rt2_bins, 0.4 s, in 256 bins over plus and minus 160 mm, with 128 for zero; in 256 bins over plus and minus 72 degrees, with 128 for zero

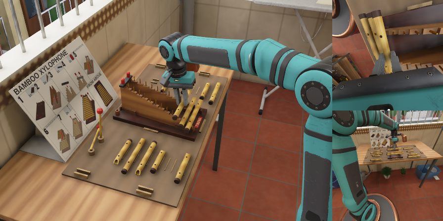R 509 -451 887, -16 3 -99, 96 -21 -16, 17. Camera 432 609 1646, 10 -79 -60, -99 -13 0

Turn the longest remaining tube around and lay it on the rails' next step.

0 128 128 116 128 128 128 255
